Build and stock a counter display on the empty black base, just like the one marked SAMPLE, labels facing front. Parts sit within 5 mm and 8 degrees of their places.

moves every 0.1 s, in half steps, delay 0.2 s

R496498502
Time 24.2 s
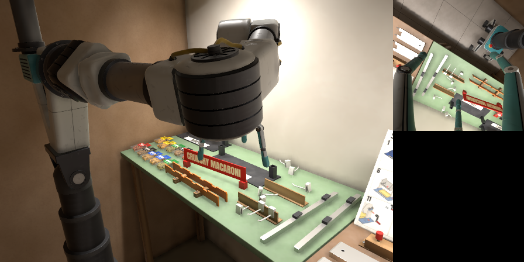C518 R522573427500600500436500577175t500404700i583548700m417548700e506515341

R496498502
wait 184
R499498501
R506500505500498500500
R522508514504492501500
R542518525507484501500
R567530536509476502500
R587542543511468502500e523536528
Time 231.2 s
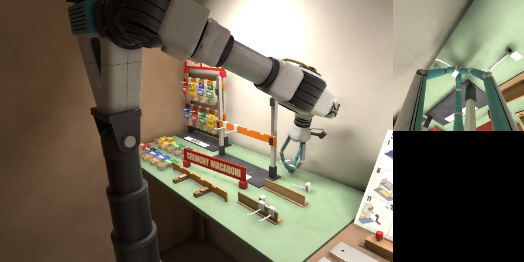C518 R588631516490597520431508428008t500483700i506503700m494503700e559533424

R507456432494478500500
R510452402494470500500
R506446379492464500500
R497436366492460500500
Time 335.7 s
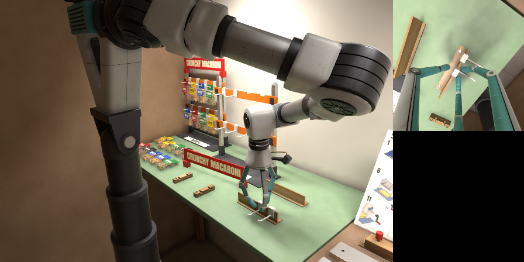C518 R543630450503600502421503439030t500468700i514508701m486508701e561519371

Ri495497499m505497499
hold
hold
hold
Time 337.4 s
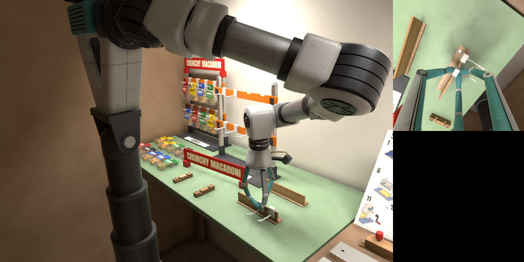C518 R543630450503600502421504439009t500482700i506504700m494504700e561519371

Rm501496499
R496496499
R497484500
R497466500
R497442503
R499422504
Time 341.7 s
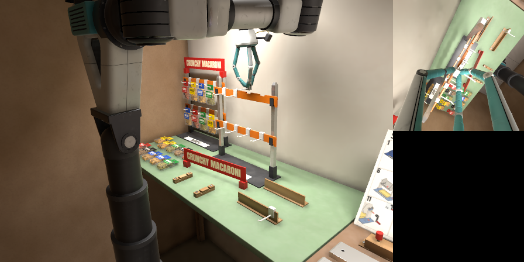C518 R547547533502600502420503440008t500483700i505505700m494504700e564489446

R497520500497496506500
R496528499
R496534499
R497536500
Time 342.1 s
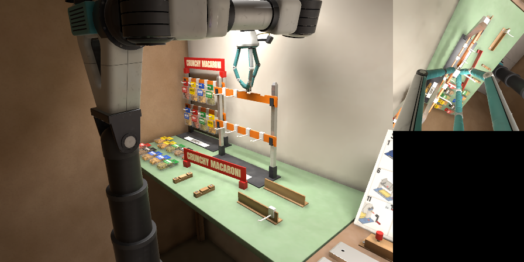C518 R546549533499600500422499438008t500483700i505505700m494504700e563490446

R497534500
R497522500
hold
hold
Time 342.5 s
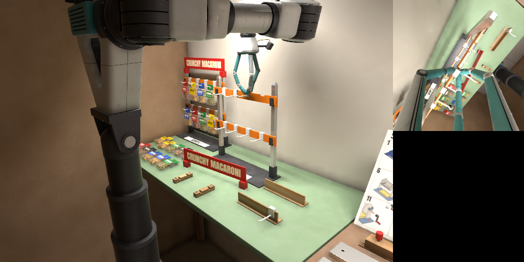C518 R546555533498600500422498438008t500483700i505505700m494504700e563493446

hold
R497500500
hold
hold
hold
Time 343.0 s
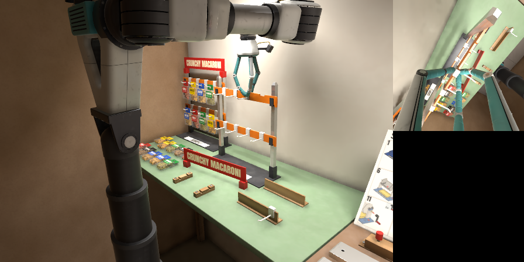C518 R546556533498600500422498438008t500483700i505505700m494504700e563494446

Rt500497499i503502499m497502499
hold
Rt500497499i503501499m497502499
Rt500495500i505502500m495502500
Rt500494501i506502501m494503501
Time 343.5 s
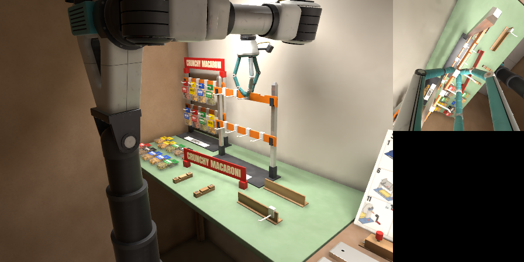C518 R546557533498600500422498438013t500481699i507506699m492506699e563494446

Rt500493501i506503501m494503501
Rt500494501i506502501m495502501
Rt500495500
hold
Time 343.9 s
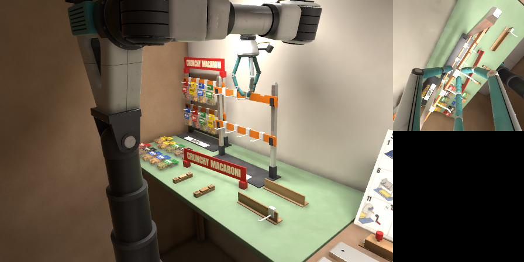C518 R546557533498600500422498438026t500474700i513508699m486509699e563494446

hold
hold
R494472500
R493448499
R493428496
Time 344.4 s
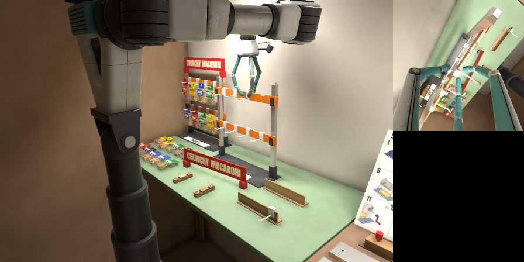C518 R546557533498600500422498438034t500469700i517510700m483510700e563494446

R491424492
R491436484
R491454474499500499500
R487478454
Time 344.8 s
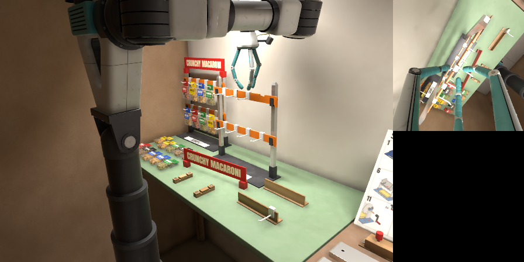C518 R546548532498600500422499438034t500469700i517510700m483510700e563490446

R484498434497500497500
R478520408496500496500
R475536384496502496500
R473554366496502496500
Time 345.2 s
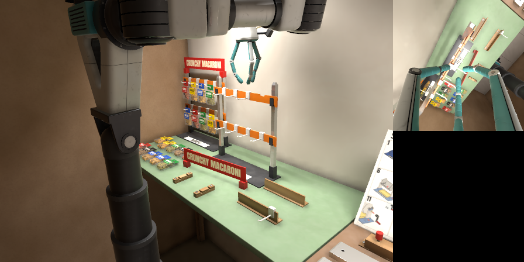C518 R545543526499600500422499438034t500469700i517510700m483510700e565487442

R476568355496502496500
R480582354494500495500
R486592359494500495500
R491600363494500495500
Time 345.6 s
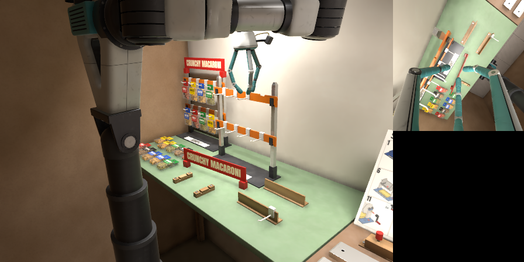C518 R542550507502600498421500438034t500469700i517510700m483510700e570492426

R494604366496502496500
R497608368496502496500
R500610371496502496500
R504616375496500496500
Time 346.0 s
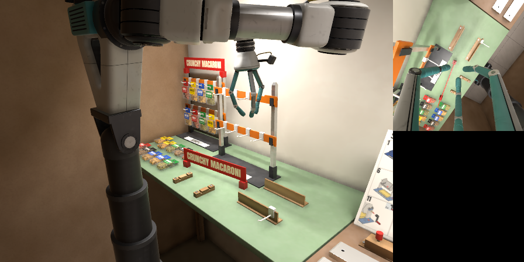C518 R541566485505600496421501439034t500469700i517510700m483510700e572499407

R509620382497500495500
R514628389495500493500
R517630397e469522405
R519628407494502495500
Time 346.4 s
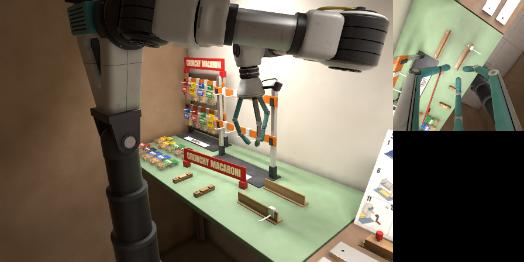C518 R542584465507600494421502439034t500469700i517510700m483510700e570505387

R519620418
R518610435498500496500
R514596454498500496500
R510574471
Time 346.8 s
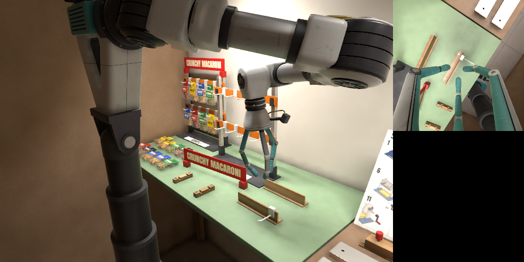C518 R546605449509599491420502440034t500469700i517510700m483510700e565509375

R505552486
R503530494
hold
R497504500
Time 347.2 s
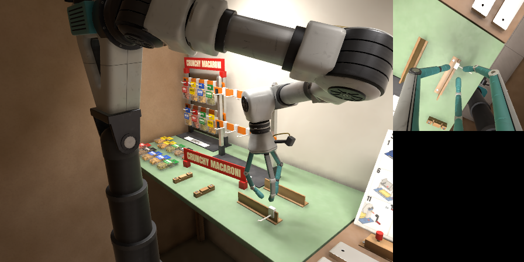C518 R548618443511599490420503440034t500469700i517510700m483510700e563513371

hold
hold
hold
R499514499
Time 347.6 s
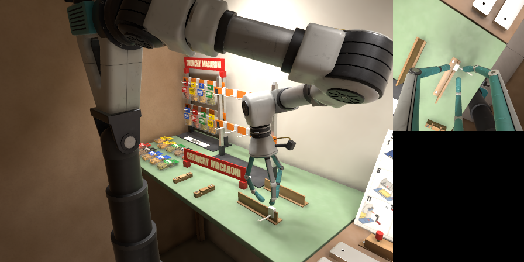C518 R548620443511599491420503440034t500469700i517510700m483510700e563514371

R499528499
R500540497
R501544496
R501540496
R501534496
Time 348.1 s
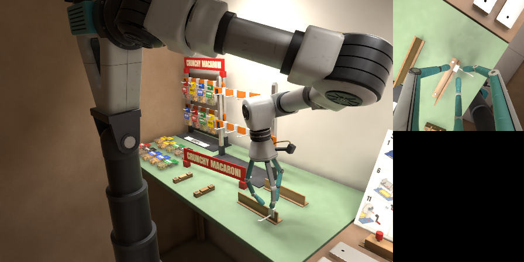C518 R548624443511599490420503440034t500469700i517510700m483510700e563515372

hold
R500510500501500501500
R497502500
hold
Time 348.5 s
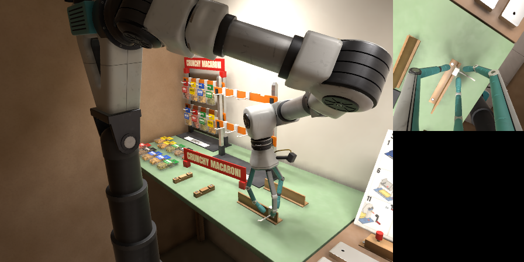C518 R549630442511599490420503440034t500469700i517510700m483510700e562518372

hold
hold
Ri497498501m503498501
hold
Ri496498501m504498501
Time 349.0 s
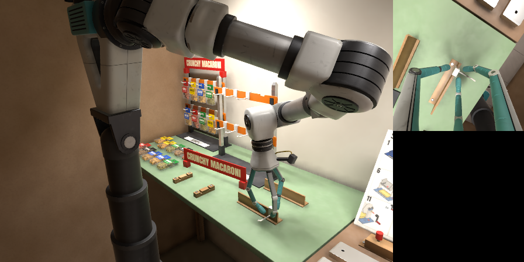C518 R549630442510599491420503440034t500469700i517510700m483510700e562518372

Ri495497500m505497500
Ri494497499m506497499
Ri494497499m506497499
Ri495497499m505497499
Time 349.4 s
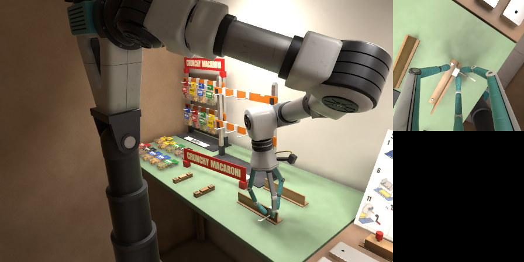C518 R549630442510599491420503440027t500469700i513507701m487507701e562518372

hold
hold
hold
hold
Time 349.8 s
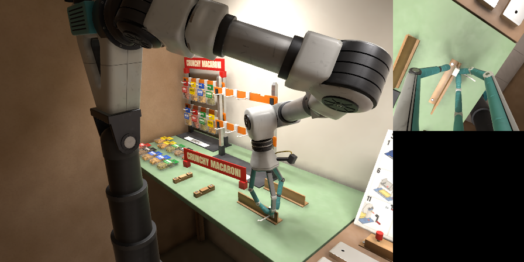C518 R549630442510599491420503440017t500469700i506503700m494503700e562518372

Rt500503501
hold
Rt500504501
Rt500505500
Rt500506500
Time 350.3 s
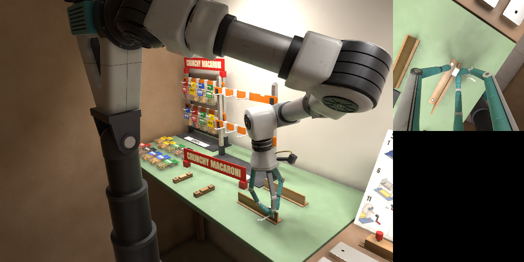C518 R549630442510599491420503440015t500472700i506503700m494503700e562518372

Rt500506500
Rt500506500
Rt500507499
Rt500508498
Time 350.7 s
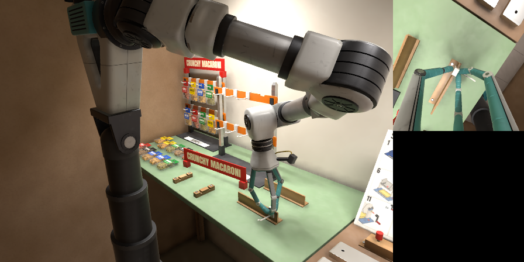C518 R549630442510599491420503440011t500478701i506503700m494503700e562518372

Rt500509497m501499499
Rt500509497i499499499m502499499
Ri498498499m502498499
Rm502497499
Ri498496499m502496499
R496494499
R497480500
R497462500e504478490
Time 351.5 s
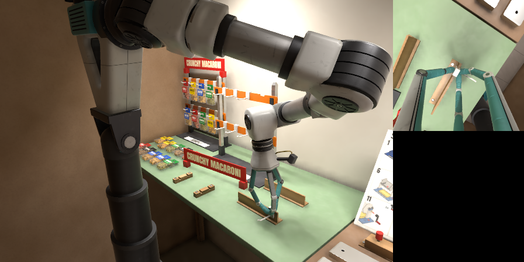C518 R549630442510599491420503440008t500482700i506504700m494504700e562518372

R497434503e506466487
R497412506
R492398517
R489390530
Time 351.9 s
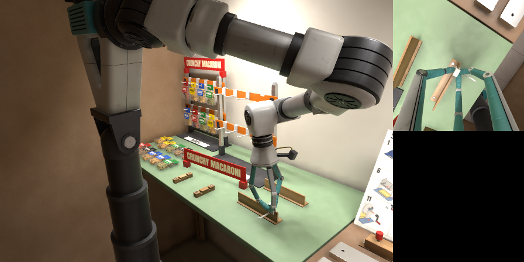C518 R549626442510599491420503440008t500483700i506504700m494504700e563515371

R483378549
R481364566
R480356579e528464565
R482352589
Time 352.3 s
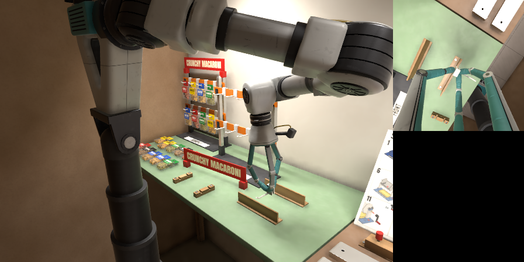C518 R548609446511599492420503440008t500483700i506504700m494504700e564510372

R487354598
R493358607
R498362613
R501366619
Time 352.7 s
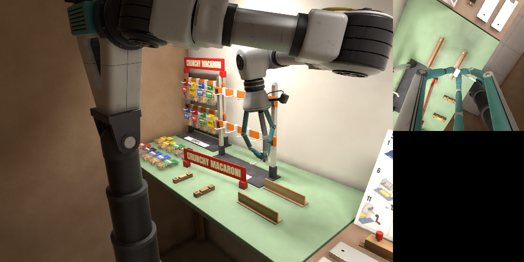C518 R546587459511599491420503440008t500483700i506504700m494504700e569505384

R504370622e514438614
R506374626e508418614
R512382631500502500500e499408615
R519394638
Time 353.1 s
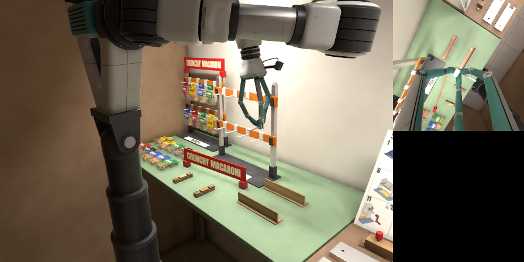C518 R547566478510599491420503440008t500483700i506504700m494504700e572498403

R526410636
R530428629e477440600
R527446608e478454582
R525464586e481468561
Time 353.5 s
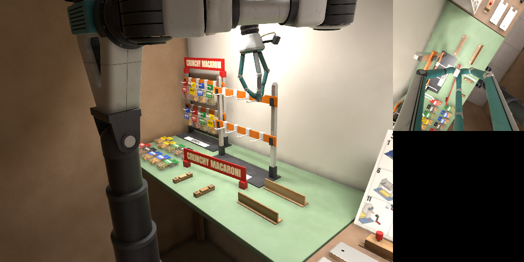C518 R550549499510599490420502440008t500483700i506504700m494504700e571485422

R521486564e485490543
R518508549e489498530
R515522532e494512519
R511526521e496514513
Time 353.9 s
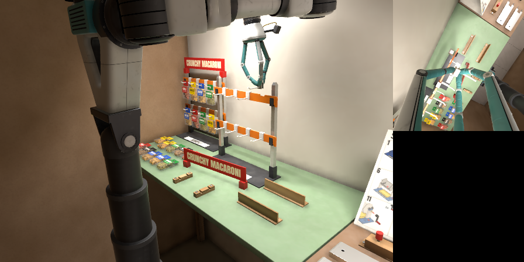C518 R554542514510599490420502441008t500483700i506504700m494504700e568479435

R506520511e499510504
Re500506500
hold
hold
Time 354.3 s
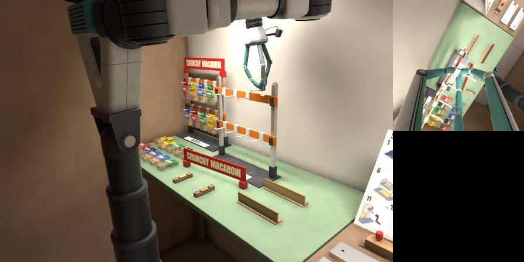C518 R557546518510599491420502441008t500483700i506504700m494504700e567480438

hold
R497504500497500506500
R499510501495502509500
R499516501495502509500
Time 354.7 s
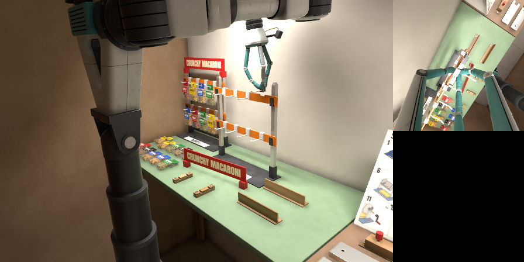C518 R557547518510599491420503440008t500483700i506504700m494504700e567481438

R497522503
R496528502497500503500
R497532500
R497536500
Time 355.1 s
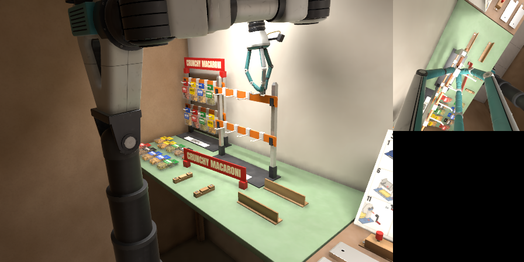C518 R557550519506599488419498441008t500483700i506504700m494504700e566482439

R497534500
R497524500
hold
hold
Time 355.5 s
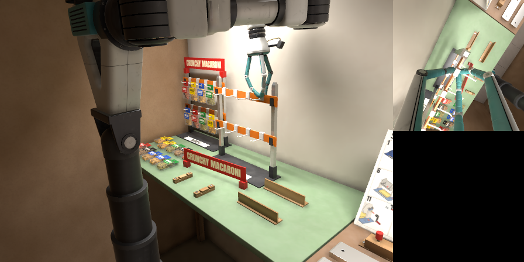C518 R557555519505599488419497441008t500483700i506504700m494504700e566485439

hold
hold
Rt500496499i503502499m497502499
Rt500497499
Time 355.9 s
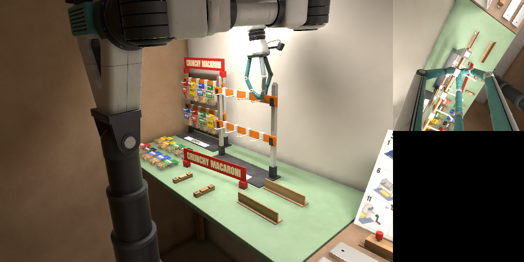C518 R557557519505599488419497441008t500483700i506504700m494504700e566486439

Rt500497499i503502499m497502499
Rt500495500i505502500m495502500
Rt500494501i506502501m494502501
Rt500493501i506503501m494503501
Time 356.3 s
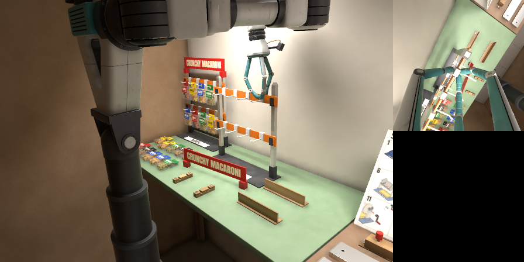C518 R557557519505599488419497441016t500479699i509506699m491506699e566486439

Rt500493501i505503501m495503501
Rt500495500
hold
Ri501500500m499500500
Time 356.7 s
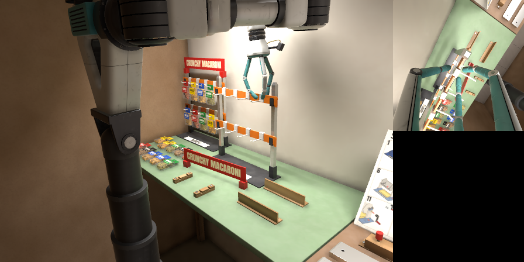C518 R557557519505599488419497441032t500470700i516510700m484510700e566486439

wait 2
R494474500
R492450500
R489428501
R486424501
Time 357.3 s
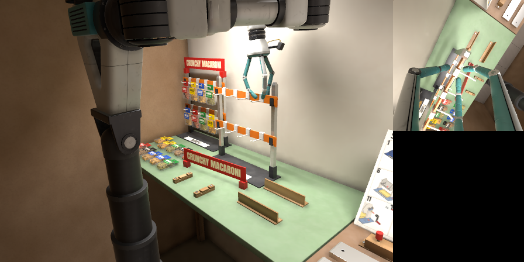C518 R557555518505599488419497441035t500469699i517510700m483510700e566486439

R479434497
R471450493500498500500e499466499
R454472486e501466490
R436490478501496501500e505478483
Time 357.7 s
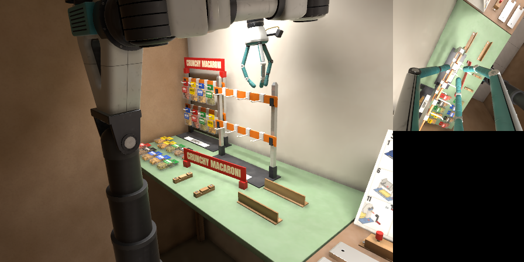C518 R555544518505599488419497441035t500469699i517510700m483510700e566481440

R412510470503496503500e507496480
R392524465503494503500
R379542464504494504500
R375556469504492504500
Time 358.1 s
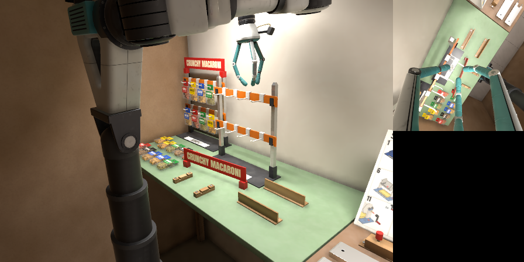C518 R545543515505599490421498439035t500469699i517510700m483510700e566477438

R380574476504492504500
R387588485504492504500
R395602495504492504500
R401612503506492505500
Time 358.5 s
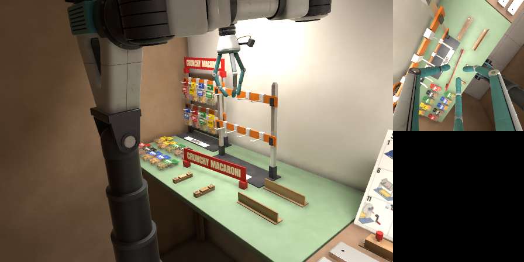C518 R527553510504600492423498436035t500469699i517510700m483510700e567481438

R414620512507492504500
R429622520507492504500
R448626528507492504500
R467628537506492503500
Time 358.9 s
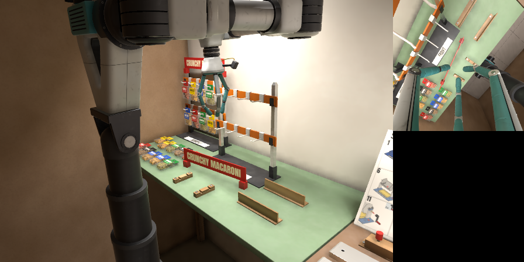C518 R512571511502600495426499433035t500469699i517510700m483510700e564491444

R483632543506492503500
R493632547506492503500
R497622540506494503500
R499606528
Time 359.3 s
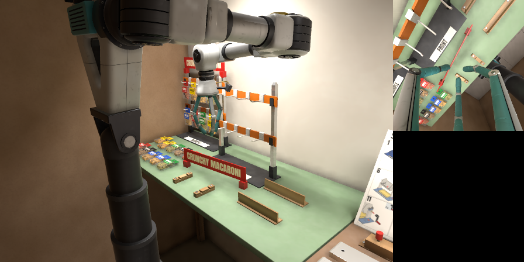C518 R507591517501600498429499429035t500469699i517510700m483510700e560503449

R498580514
R499554507503498500500
R499530501
R497514500
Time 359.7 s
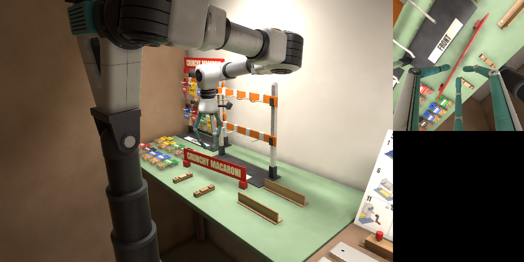C518 R507608522500600499431499428035t500469699i517510700m483510700e556513451

hold
hold
hold
R496514499
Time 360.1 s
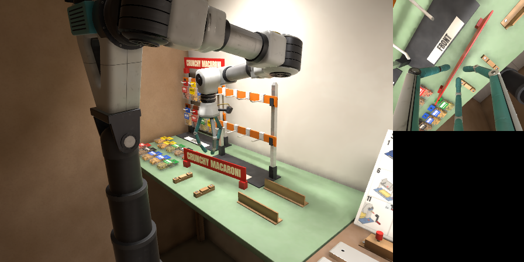C518 R507610522500600500431500428035t500469699i517510700m483510700e556515451

R496528499500500497500
R496540499
R499542501
R500538503e492516503
R500532503e493510505
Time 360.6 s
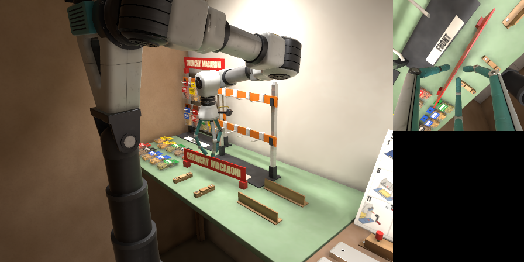C518 R507614522500600500431500428035t500469699i517510700m483510700e555517451

R500520503
hold
hold
hold
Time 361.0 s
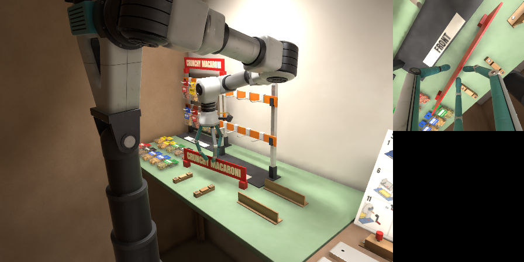C518 R507620522501600500431500428035t500469699i517510700m483510700e554519452

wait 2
Rt500506501i494497500m506497500
Rt500504501
Rt500505501i494497500m506497500
Rt500507500i497498500m503498500
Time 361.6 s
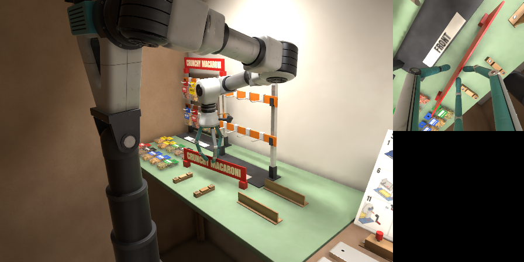C518 R507620522501600500431501428032t500470700i516509700m484509700e554519452

Rt500507500
Rt500508500
Rt500508499
Rt500508499
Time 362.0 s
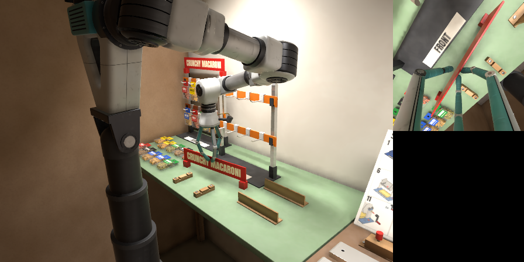C518 R507620522501600500431501428017t500479700i510506700m490506700e554519452

Rt500508499
Rt500508499
Rt500508499
Rt500509497i499499499m501499499
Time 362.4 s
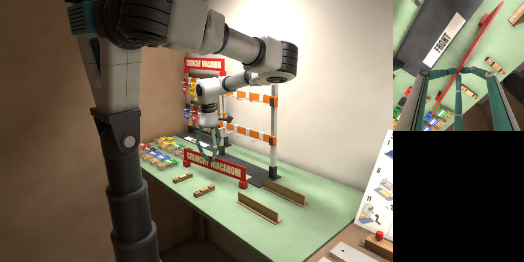C518 R507620522501600500431501428010t500490700i510506700m490506700e554519452

Rt500511496i499497499m501497499
R497500500t500511496i498495499m502495499
Rt500511495i498493498m502493498
Ri497491498m502491498
